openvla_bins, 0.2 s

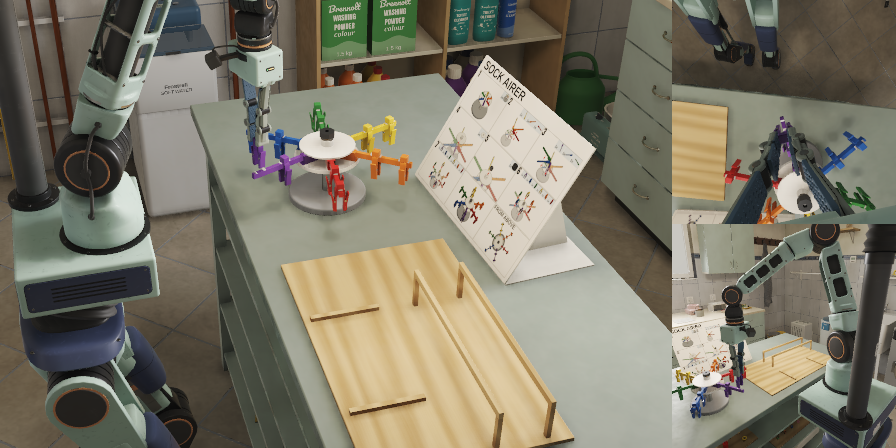R -151 -175 1928, -1 83 56, -62 -45 65, 14. Base. Camera 1980, 0 -83 -55

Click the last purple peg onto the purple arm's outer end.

130 141 137 126 128 129 0 128 128 128
